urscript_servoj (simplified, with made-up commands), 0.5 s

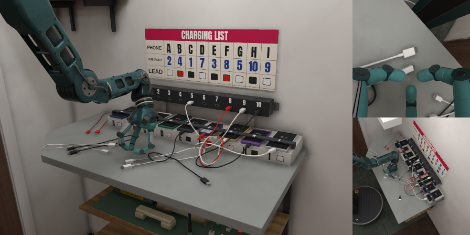R joints -20 22 67 -30 -106 -112, 387 86 36, -50 1 -87, -42 87 25, 22, tips 0 -20 136, 17 10 137, -17 10 136. Torso joints 816. Base. Camera -91 -786 491, 58 75 -33, 78 -62 -3
servoj([-0.3544, 0.3782, 1.1640, -0.5248, -1.8488, -1.9530])
rq_move(217)
set_thumb([0.000, -0.020, 0.136])
set_index([0.017, 0.010, 0.137])
set_middle([-0.017, 0.010, 0.136])
set_torso([0.816])
set_base([0.000, 0.000, 0.0000])

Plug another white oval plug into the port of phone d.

servoj([-0.3881, 0.3420, 1.1160, -0.5428, -1.7235, -2.0053])
rq_move(218)
set_index([0.016, 0.010, 0.136])
set_middle([-0.016, 0.010, 0.136])
set_base([0.000, 0.000, 0.0005])
